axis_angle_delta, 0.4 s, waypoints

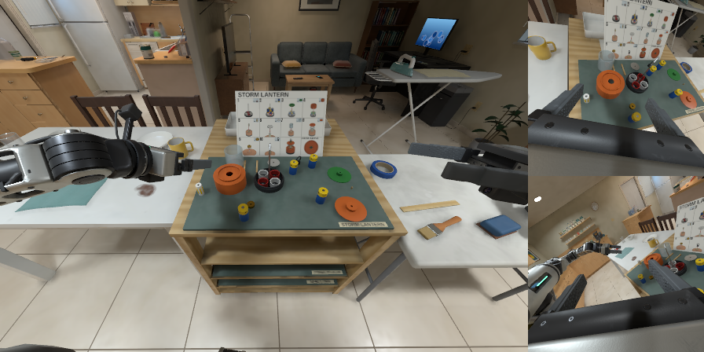R 362 -222 1172, 24 97 -7, 91 -25 -33, 110. L 452 244 1058, 77 -23 -59, -25 -97 5, 110. Base. Head 7 44. Camera 122 9 1337, 72 8 -69, 11 -99 0

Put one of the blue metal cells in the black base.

right position: 0.0 0.0 0.0
left position: -0.4 -0.4 0.0; rotation: 0.66 0.03 -0.75 4.7
